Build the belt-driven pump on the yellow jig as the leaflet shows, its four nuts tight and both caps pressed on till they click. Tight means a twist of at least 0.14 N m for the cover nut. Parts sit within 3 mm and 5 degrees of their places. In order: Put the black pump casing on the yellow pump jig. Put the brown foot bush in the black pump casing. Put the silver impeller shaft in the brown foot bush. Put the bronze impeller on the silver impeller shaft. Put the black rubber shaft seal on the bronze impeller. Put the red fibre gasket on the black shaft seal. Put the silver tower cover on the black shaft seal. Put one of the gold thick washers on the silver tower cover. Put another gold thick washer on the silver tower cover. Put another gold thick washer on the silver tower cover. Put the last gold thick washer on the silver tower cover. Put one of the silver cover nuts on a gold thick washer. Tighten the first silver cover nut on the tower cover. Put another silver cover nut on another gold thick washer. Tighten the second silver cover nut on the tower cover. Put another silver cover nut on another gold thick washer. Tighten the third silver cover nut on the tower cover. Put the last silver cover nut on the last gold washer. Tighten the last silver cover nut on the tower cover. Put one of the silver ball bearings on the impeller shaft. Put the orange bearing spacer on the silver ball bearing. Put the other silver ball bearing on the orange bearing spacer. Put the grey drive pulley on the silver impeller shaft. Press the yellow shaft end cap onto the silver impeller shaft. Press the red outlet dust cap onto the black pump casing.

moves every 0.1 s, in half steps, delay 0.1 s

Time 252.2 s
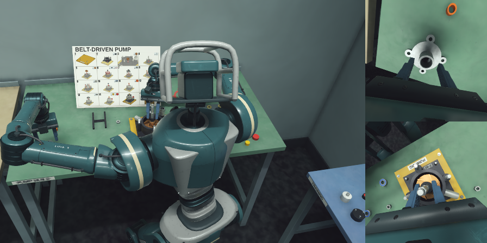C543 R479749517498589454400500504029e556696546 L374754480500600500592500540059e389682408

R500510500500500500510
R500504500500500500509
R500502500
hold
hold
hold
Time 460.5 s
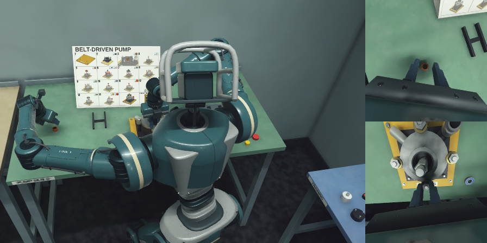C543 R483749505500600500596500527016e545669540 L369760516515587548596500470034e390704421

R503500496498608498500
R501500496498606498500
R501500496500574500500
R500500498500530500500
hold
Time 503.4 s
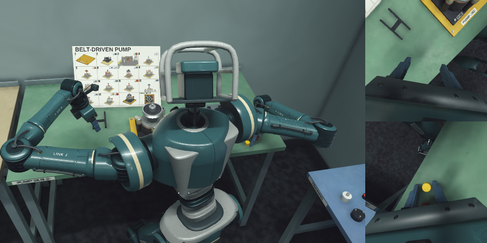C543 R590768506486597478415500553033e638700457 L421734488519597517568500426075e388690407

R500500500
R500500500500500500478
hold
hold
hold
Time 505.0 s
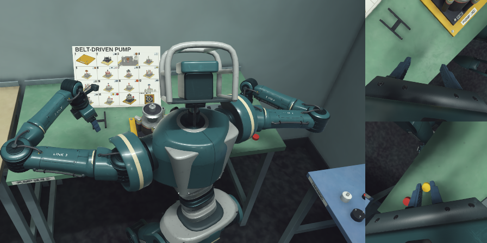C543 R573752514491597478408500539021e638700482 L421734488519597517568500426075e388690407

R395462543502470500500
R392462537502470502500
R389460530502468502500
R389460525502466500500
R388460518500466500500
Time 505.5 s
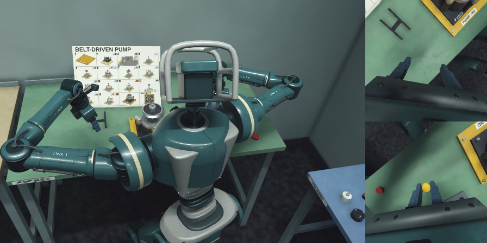C543 R547743524497597477401500514021e619692521 L421734488519597517568500426075e388690407

R386460508500468502500
R387460500500468502500
R386460492498468500500e374464551
R387460488498470500500e372464536
R387464484498472500500e376468523
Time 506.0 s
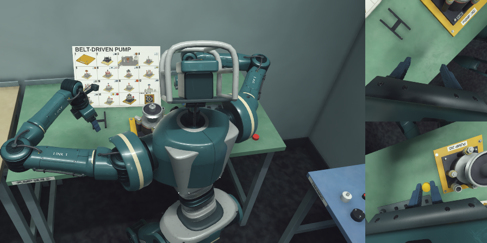C543 R514731526505597477402501481021e586683542 L421734488519597517568500426075e388690407

R387466482498472502500
R398474481498476502500
R409484483498480502500
R429496488498486502500
R449506493500490500500
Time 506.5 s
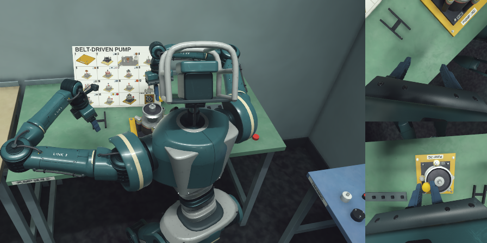C543 R486723521511597477409500458021e555677544 L421733488519597517568500426075e388690407

R472512496500494500500
R490512499
hold
hold
hold
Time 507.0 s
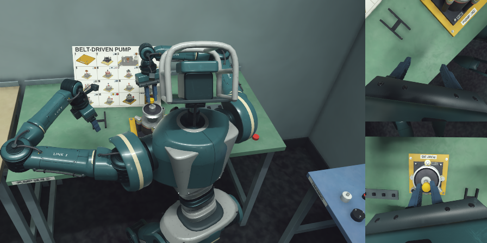C543 R479725520512597477411500454021e547678543 L421733488519597517568500426075e388690407

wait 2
R500500498
R503502494
R503502492
R503502492
R503502494
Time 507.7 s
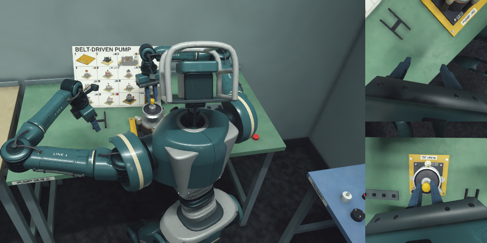C543 R479725519512597477411500454021e547678543 L421734488519597517568500426075e388690407

R503502494
R503502496
R500506498
R500508500
R500510500
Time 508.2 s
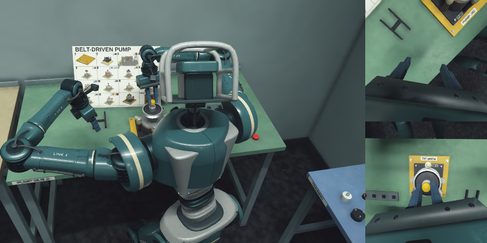C543 R480726518512597477411500454021e548679544 L421734488519597517568500426075e388690407

R500510500
R500512500
R500512500
R500510500
R500512500
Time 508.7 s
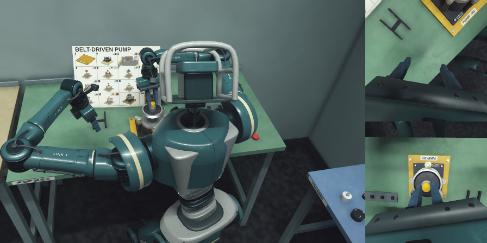C543 R480729518512597477411500454021e548680544 L421734488519597517568500426075e388690407

R500514500
R500516500
hold
R500512500
R500510500
R500506500
R500504500
R500502500
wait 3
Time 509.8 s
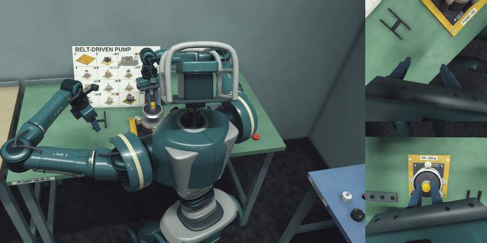C543 R480729518512597477411500454021e548680544 L421733488519597517568500426075e388690407

R500502500500500500510
R500502500500500500509
hold
hold
R500492498e500488498
R500482498
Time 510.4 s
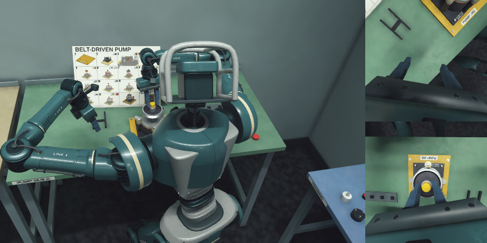C543 R480729518512597477411500454030e548681544 L421733488519597517568500426075e388690407

R506466499
R518450501
R551454499500500500513
R591478499
R617506499
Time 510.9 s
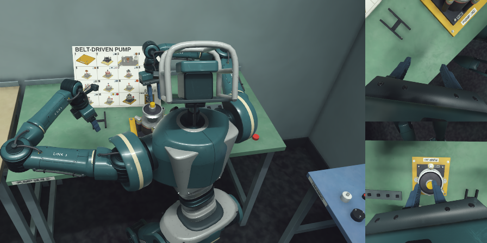C543 R483721518512597477411500454030e552676544 L421734488519597517568500426075e388690407

R623528499e622518497
R623540499500504498500
R621546499502512498500
R619548499504526499500
R619550499504538499500
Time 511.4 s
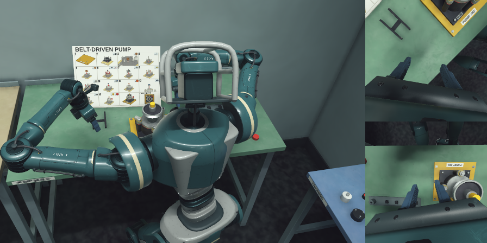C543 R517727518511597478410500457043e585682542 L421734488519597518568500426075e388690407

R617550499504546501500
R617548499504552501500
R620548497504554499500
R617548499502556500500
R617548499500558500500e596534338
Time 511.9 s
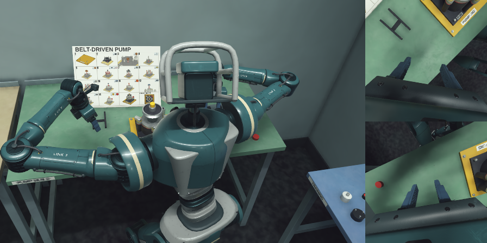C543 R548740518501598479400500498043e622693518 L421733488519597518568500426075e388690407

R617548499500558500500e568534334
R618546497498556500500
R618546497496554501500
R613546498496550501500
R603540499496542499500e500508401
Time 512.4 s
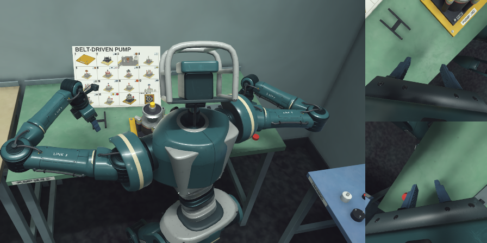C543 R579752517488597480413499549043e639700475 L421733488519597518568500426075e388690407

R587534498498532500500e494508432
R569528500498524500500e494506455
R547518499498516500500
R528510500498510500500
R514506500
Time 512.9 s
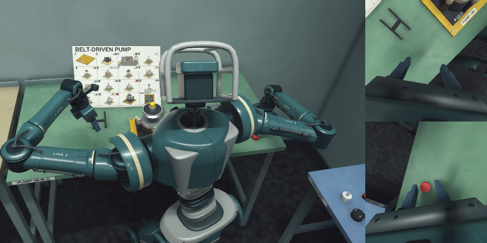C543 R600760517481597482430500572043e638702457 L421734488519597517568500426075e388690407

hold
hold
hold
R500506502
R502514502
R504522501
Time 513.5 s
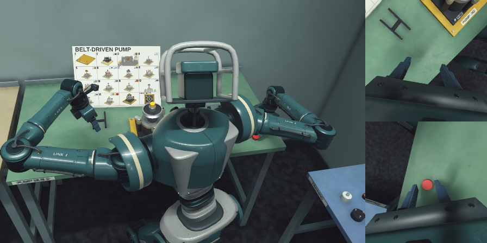C543 R601761517481597482431500573043e638701457 L421733488519597517568500426075e388690407

R504528501
R502528500
R500524500
R500514500
R500508500e500506498
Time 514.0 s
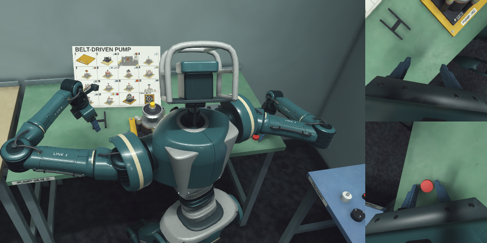C543 R602768517481597482432500573043e638702458 L421733488519597517568500426075e388690407

Re498510498
hold
hold
R500500500500500500478
R500500500
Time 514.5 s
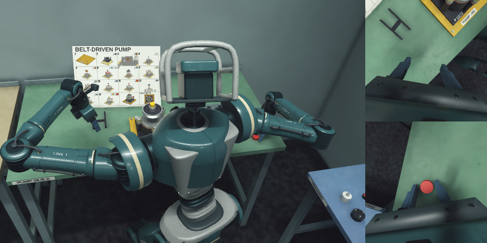C543 R602769517481597482431500573043e638703457 L421733488519597517568500426075e388690407

hold
hold
hold
hold
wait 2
R500490500
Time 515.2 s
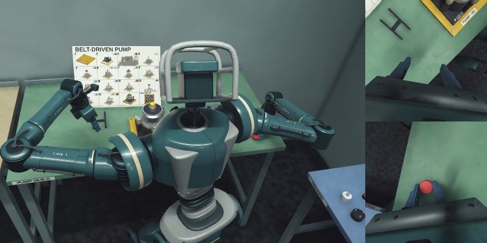C543 R602769517481597482431500573031e638703457 L421734488519597517568500426075e388690407

R498476500
R481460503500494500500
R456450508502488498500
R423452517502480498500e508498556
R394458521502476500500e502502595
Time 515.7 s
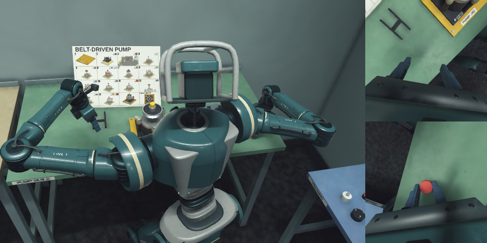C543 R598762518483597482428500570031e639701460 L421733488519597517568500426075e388690407

R379466525502470500500e497500623
R377472525502468498500
R376478523502466500500
R374478522502466500500
R373476524502464500500
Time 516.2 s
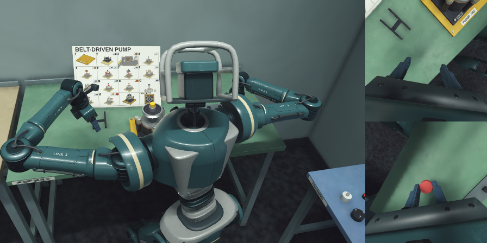C543 R564752524490597480411500545031e636699493 L421733488519597517568500426075e388690407

R373476524500464502500
R375478525498464502500
R375478525500464502500
R373478524500464502500e371468597
R375478525498466502500e368468578
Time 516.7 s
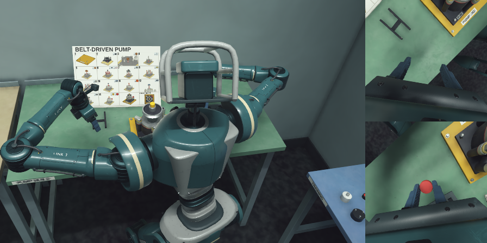C543 R534747529497597478401501516031e610691530 L421734488519597517568500426075e388690407

R375478525498468502500
R378480523498468502500
R388488522498472502500
R400496520498478502500
R425508517500484502500
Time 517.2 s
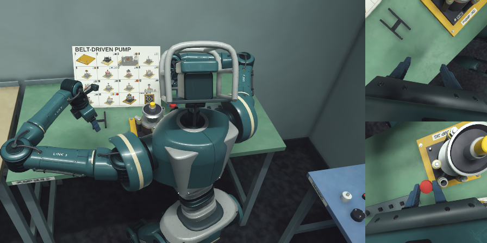C543 R499741535505597475401501485031e575685545 L421734488519597517568500426075e388690407

R448516513500490502500
R473516508500494502500
R489512505
R498508502
hold
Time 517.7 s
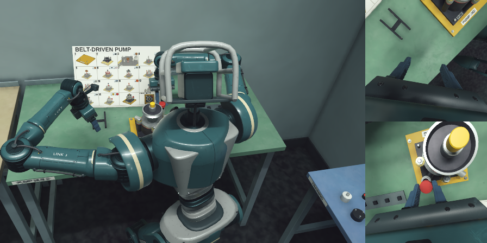C543 R489744537506597475403500477031e562687546 L421733488519597517568500426075e388690407

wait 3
R500500498
R501502496
R503502492
R503504490
R501502492
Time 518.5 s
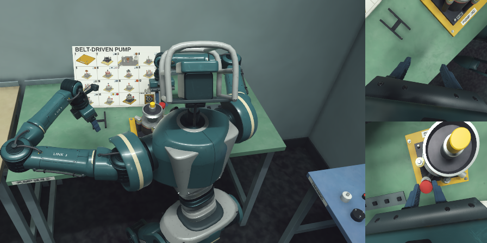C543 R490745536506597475403500477031e562687546 L421734488519597517568500426075e388690407

R501502494
R501504496
R500506498
R500508500
R500510500
